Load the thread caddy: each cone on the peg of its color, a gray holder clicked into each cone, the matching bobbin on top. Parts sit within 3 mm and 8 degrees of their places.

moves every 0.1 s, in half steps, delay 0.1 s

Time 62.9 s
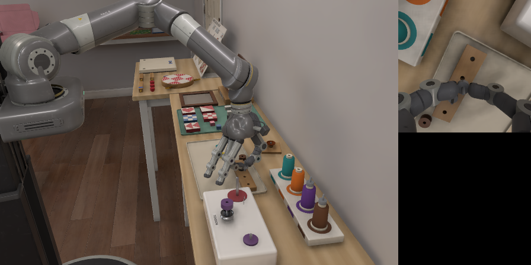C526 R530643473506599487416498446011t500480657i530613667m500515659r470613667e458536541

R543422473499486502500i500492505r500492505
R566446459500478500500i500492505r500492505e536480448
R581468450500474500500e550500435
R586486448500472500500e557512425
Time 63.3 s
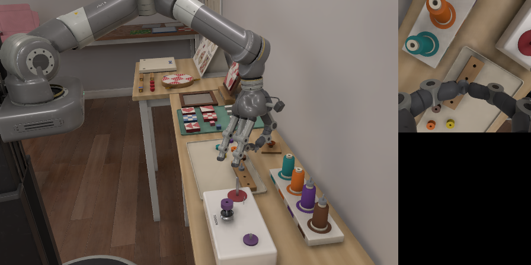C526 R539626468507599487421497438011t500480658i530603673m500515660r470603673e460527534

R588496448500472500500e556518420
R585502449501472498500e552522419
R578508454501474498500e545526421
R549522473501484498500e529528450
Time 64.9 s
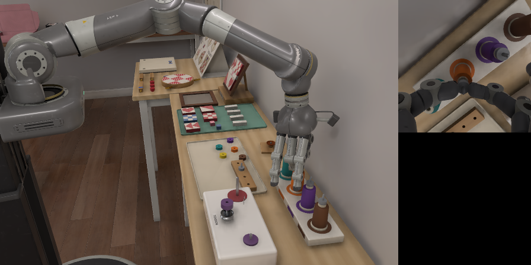C526 R565633452510599490443497418011t500480658i530598675m500515660r470598675e477537510

R500526500
R500528500
R500530500
R500526500
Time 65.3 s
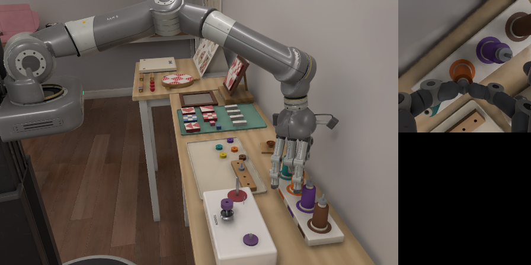C526 R565635452511599490443498418011t500480657i530595676m500515660r470595676e478539509

R498522501
R500510500
R500498500
R500492500
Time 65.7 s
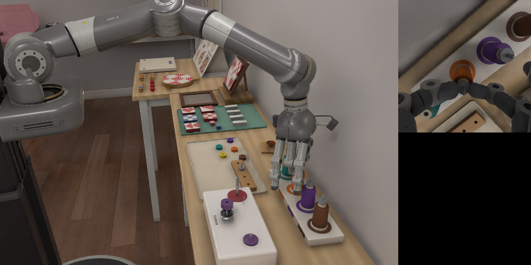C526 R565636452511599490443498418011t500480657i530595676m500515660r470595676e478539509

R500490500
R500492500
hold
hold
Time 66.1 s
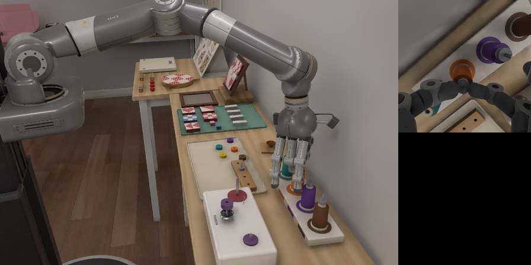C526 R565634452510599490443498418011t500480658i530595676m500515660r470595676e477538509

hold
Rt500516491m500475484
R500502500t500506497m500490495
R500504500t500499500m500501500
Rt500498500m500502500
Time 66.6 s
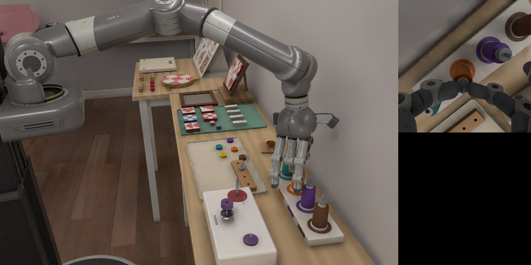C526 R565634452510599490443497418011t500480658i530595676m500514660r470595676e477538509

Rt500496500m500504500
R498498501t500495500m500505500
R492488506t500489500i500514492m500512500r500514493
R484478514t500493500i500517491r500520489
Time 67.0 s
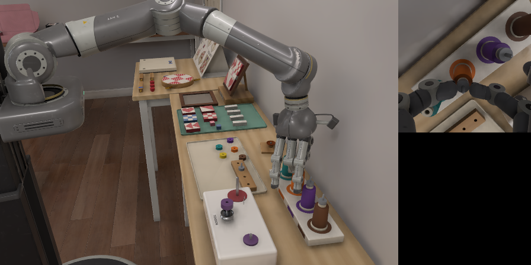C526 R565635452510599490443497418017t500477658i530595676m500517660r470595676e477538510

R459486536i500517490r500522486e476480549
R432502557i500515489r500516489e458470573
R420510571i500511492r500511491e448468581
R417512572499500502500i500510492r500507494
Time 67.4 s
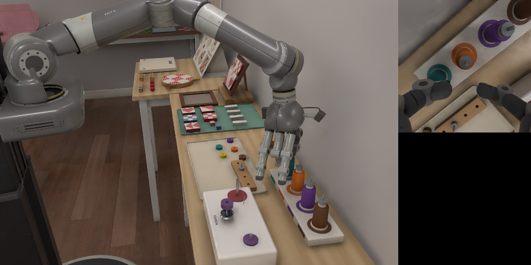C526 R556632459511599490443498418033t500470658i530614666m500527660r470617663e471532520

R418516570i500506495
R420520569r500505496
R424532563499502502500
R437544555
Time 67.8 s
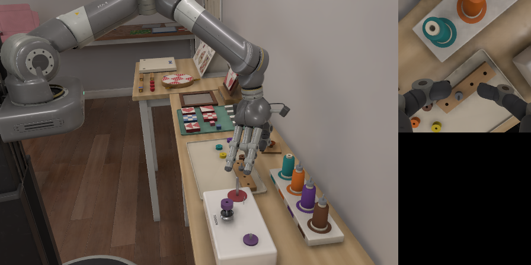C526 R538636475511599490443498418034t500470658i530624658m500528660r470621660e458526536

R464550531r500501499
R489546509
R499528498
hold
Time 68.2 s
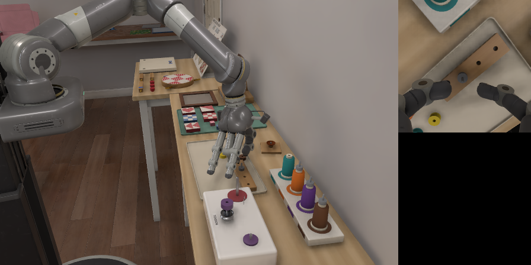C526 R529646483510599489442497419034t500470658i530624657m500528660r470625657e454529543

hold
hold
R504518501t500504500m500496500e506518502
R503536503502500501500t500505500m500495500e510526501
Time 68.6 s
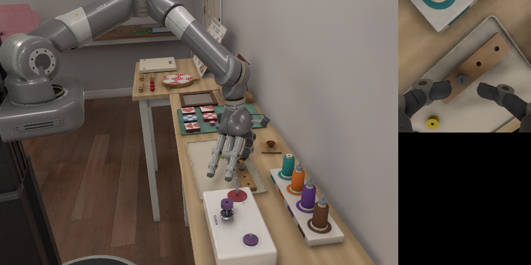C526 R529647482510599489442497419034t500470658i530624657m500528660r470625657e454529542

R501538502t500505500m500495500e511524499
R500528500m500495500
R499514498t500503500m500495500
Rt500503500m500495500
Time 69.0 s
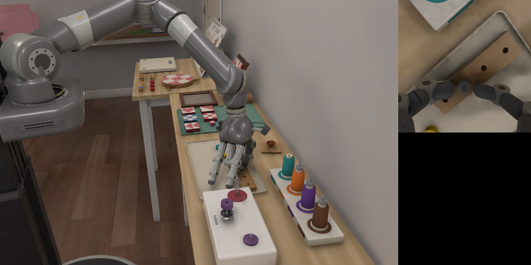C526 R529654483509599490442497419024t500474658i530624657m500522660r470625657e456534542

R500500500t500503500m500495500
Rt500504500m500495500
Rt500504500m500495500
Rt500501499m500497498
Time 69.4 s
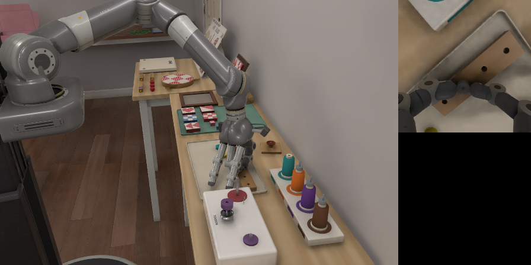C526 R529654483510599490442498419015t500478658i530624657m500516660r470625657e456535542

R500496500t500505496i500495504m500490494r500496503
R500488500t500509494i500493506m500484490r500493506
R502472499t500510494i500493506m500483490r500493506
R509458496t500511495i500492506m500482491r500492506
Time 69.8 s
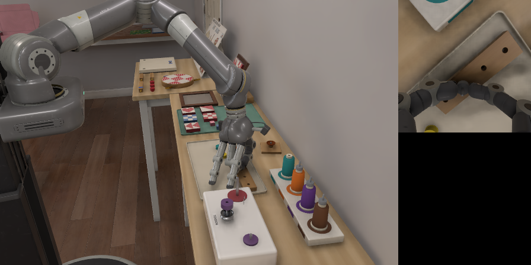C526 R529652483509599490442497419012t500479657i530620661m500514659r470620661e456534542

R532450488t500511495i500492506r500492506
R558448479i500492506r500492506
R574446473i500492505r500492505
R577446472i500492505m500482489r500492505
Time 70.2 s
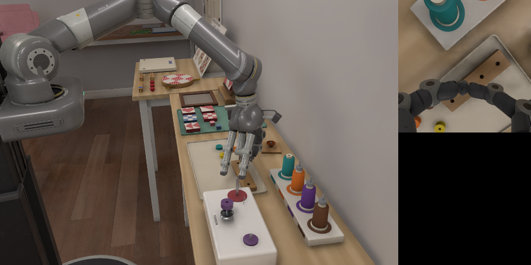C526 R538641480509599490442497419011t500479657i530611668m500514660r470611668e458530539

R577448472i500493504r500493504
R576450474i500493504r500492504
R576454474e537516452
R569462476i500495502r500494503
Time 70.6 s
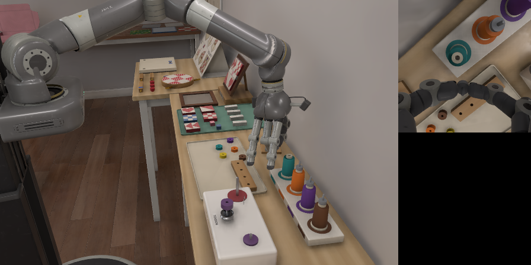C526 R555630474509599490442497419011t500479657i530602673m500514660r470601673e466530528

R542494485r500494503
R514520494i500497501
R502522501i500496501r500497501
hold
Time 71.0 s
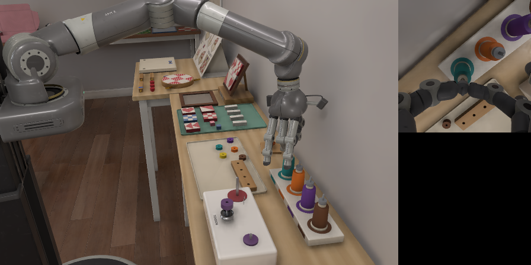C526 R563629471509599490442497419011t500479657i530597675m500514660r470595676e472535521

hold
hold
R498502499t500513493i500501500m500479487r500501500
R498506499t500519489i500502500m500471479
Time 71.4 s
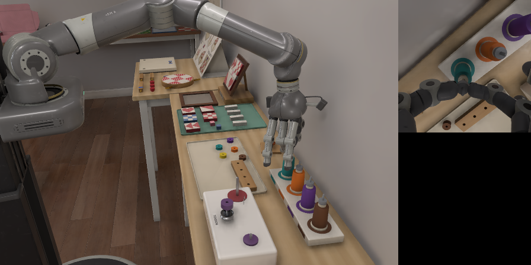C526 R563630471509599490442497419011t500479657i530594676m500514660r470594676e472535521

R498512499i500501500m500470478
R500516500t500521488m500469478
R501518498m500468477r500499500
R501520498i500499500
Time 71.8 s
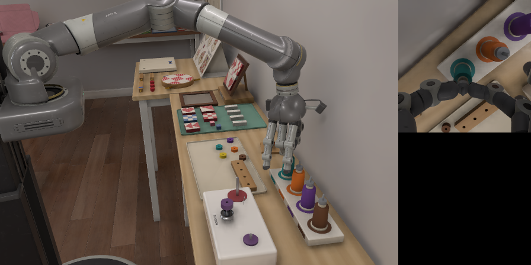C526 R563633471509599490442498419011t500480658i530595676m500515660r470595676e472536521

R498520499
R498524499
R498526499
R501530498
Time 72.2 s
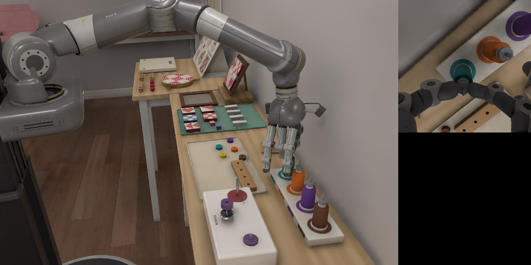C526 R563635471510599490442498419011t500480657i530594676m500515660r470594676e472538521

hold
hold
R498512499
R498500499
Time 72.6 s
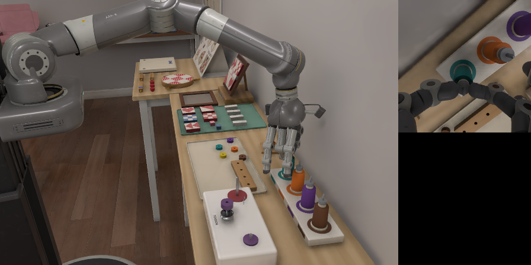C526 R563635471510599490442498419011t500480657i530594676m500515660r470594676e472538521

R500494500
R500490500
hold
hold
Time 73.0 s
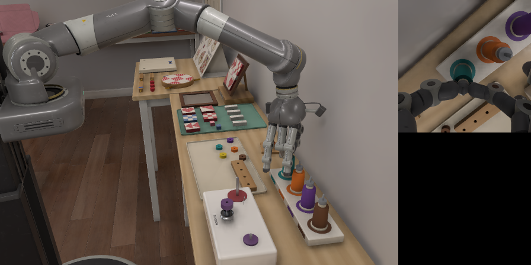C526 R563634471510599490442498419011t500480658i530594676m500515660r470594676e472537521

hold
R500502500t500516491m500474484
R498504499t500506497m500490495
Rt500499500m500501500
Rt500498500m500502500
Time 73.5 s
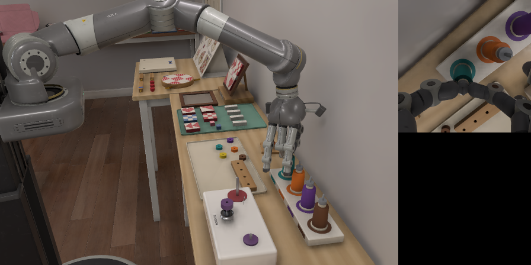C526 R563635471509599490442498419011t500480658i530594676m500514661r470594676e472537521

Rt500496500m500504500
R500496500t500495500m500505500
R500482500t500490500i500514493m500512500r500514493
R497470503t500493500i500520489r500520489
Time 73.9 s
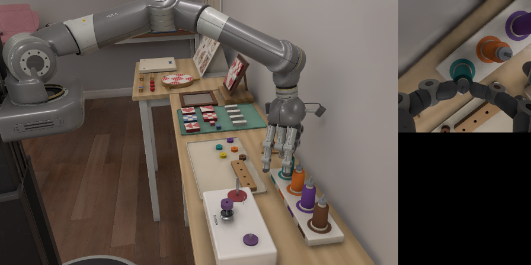C526 R562634471509599490442498419017t500477658i530594676m500518661r470594676e472537521

R480476532499496498500i500517490m500507499r500522486
R463490562497492495500i500515490r500516489e454480566
R452504582495490495500i500511492r500511491
R448516587495490495500i500510493r500507494
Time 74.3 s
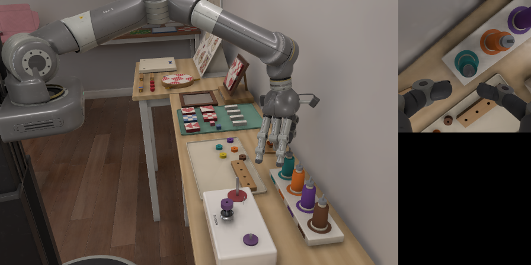C526 R558630477512599490445498417033t500470658i530614665m500527660r470617663e467532528

R448524587495490495500i500506495
R449526585495490495500
R449526585495490495500
R449526585495490495500i500503498r500501499e430510563
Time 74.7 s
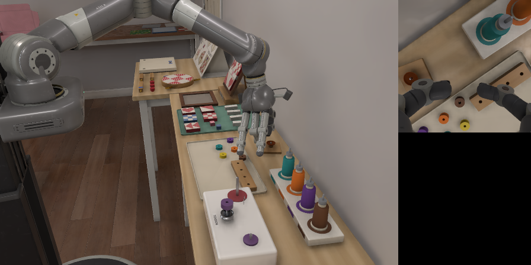C526 R547634496518598488451498413034t500470658i530623659m500527660r470624658e452530544

R449526585495492495500
R449528585495492495500i500502498
R449530583496490493500
R449530583496490493500
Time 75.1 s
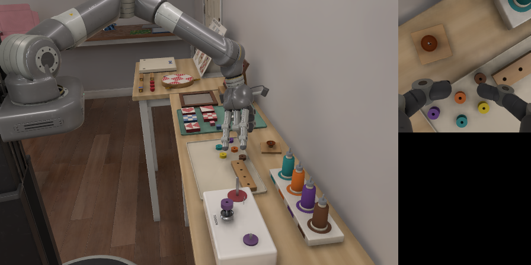C526 R536640515523596486457497410034t500470658i530625657m500527660r470624657e436532557

R450530581497490495500
R454532574497490495500
R473536544
R491536516
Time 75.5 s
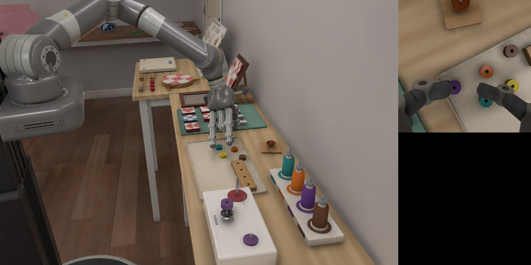C526 R525647533529594485464496407034t500470658i530625657m500527660r470625657e421535566

R499524502
hold
hold
hold
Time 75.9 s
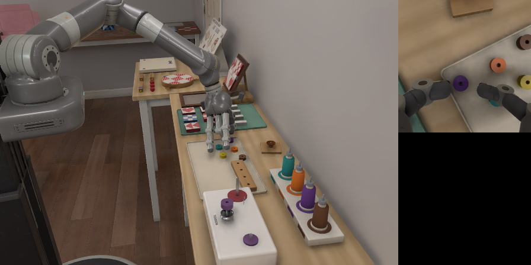C526 R524652535529594485464496407034t500470658i530625657m500527660r470625657e420538567

hold
hold
R501500498
Re497510503
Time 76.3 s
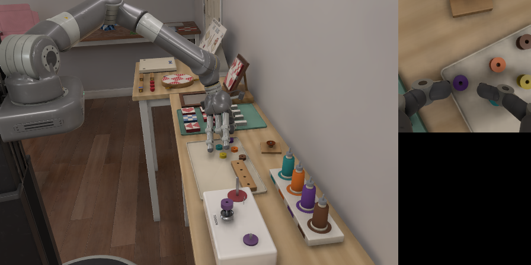C526 R524652535529594485465496407034t500470658i530625657m500527660r470625657e420538567

hold
hold
hold
R501512502t500505500m500495500
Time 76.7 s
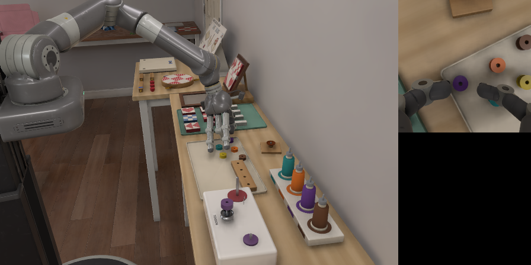C526 R524652535530594485465496407034t500470658i530625657m500527660r470625657e420540567

R505522505
R503520503t500505500
R502508501t500503500m500495500
R500502500t500503500m500495500
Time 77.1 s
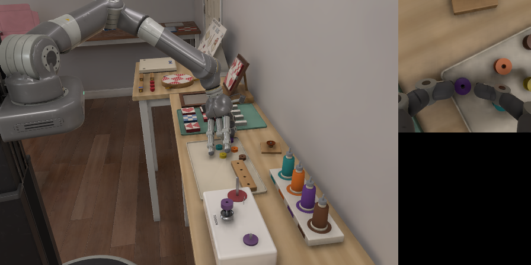C526 R525656536529594485464496407025t500474658i530625657m500523660r470625657e421542567

Rt500503500m500495500
Rt500504500m500495500
Rt500504500m500495500
Rt500504499m500495500
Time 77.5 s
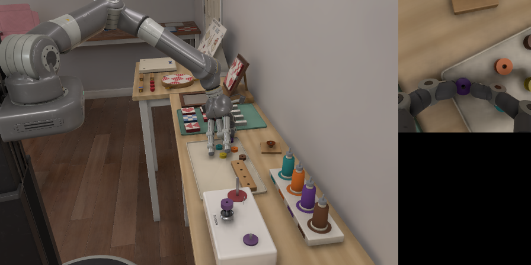C526 R525656536529594485465496407016t500477658i530625657m500517660r470625657e421542567

R500498500t500501498i500499501m500497498r500499501
R500494500t500503497i500494505m500493495r500496504
R500486500t500506496i500493506m500489493r500493506
R500468500i500493506r500492506
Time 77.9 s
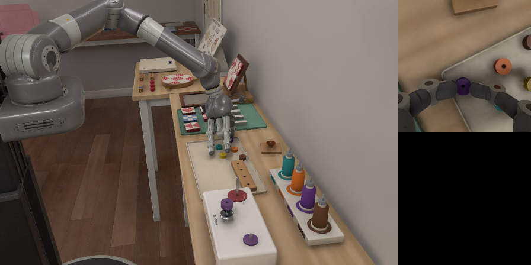C526 R525655536529594485465496407016t500477658i530622659m500517660r470623658e421542567

R502452494t500508496i500492506m500488494r500492506
R513444470i500492506r500492506
R524444445i500492506r500492505
R533454420i500492505r500492505
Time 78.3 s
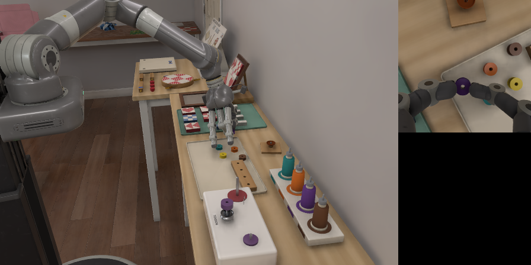C526 R526644532530594485465496407016t500477658i530613666m500516660r470613666e420535566

R536464410i500492505r500492505
R539470407i500493504r500492505
R539474407i500493504r500492505e557482462
R540476405498500499500i500494503r500491504
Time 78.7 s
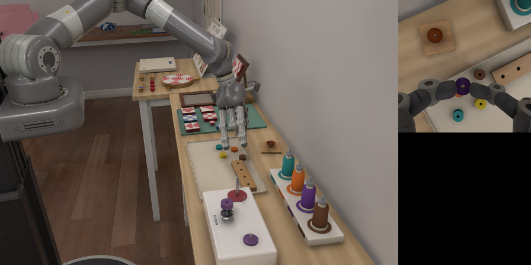C526 R535636512529594485465496407016t500477658i530604672m500516660r470603672e432527558

R540476405
R540476405i500496502r500495502
R540478405i500496502
R539480407
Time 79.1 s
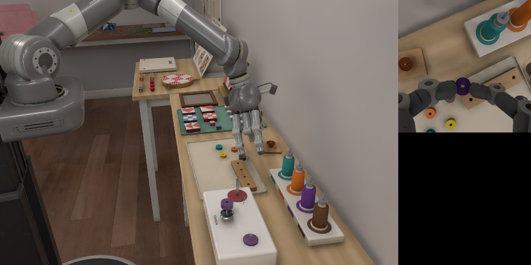C526 R544631491529594485465496407016t500477658i530598675m500516660r470595676e445524548

R537480407e555498445
R538480405e554502443
R540480405e554500436
R540480405e550502435
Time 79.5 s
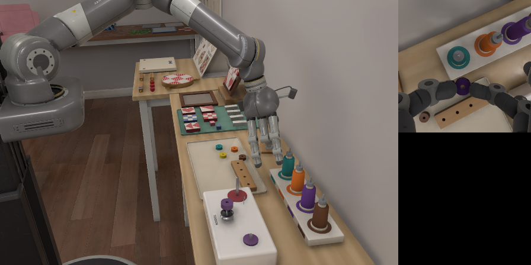C526 R552627470529594485465496407016t500477658i530596676m500516660r470594676e457522535

R540480405e548504433
R540482405e545506432
R540482405e543510429
R537484407e540514426
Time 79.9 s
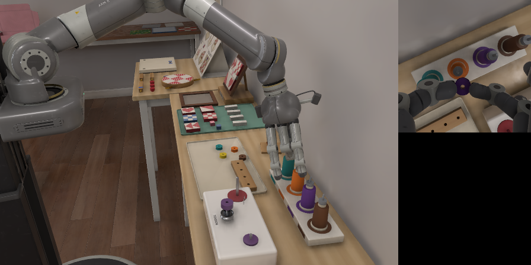C526 R561623449529594485465496407016t500477658i530596676m500516660r470594676e468523520

R535488414e535514429
R522510446e523518455
R510526478e514520481
R502520499
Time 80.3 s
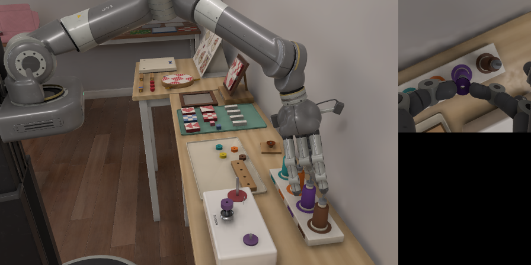C526 R567623434529595485465496407016t500477658i530596676m500516660r470594676e475527506

hold
hold
hold
hold
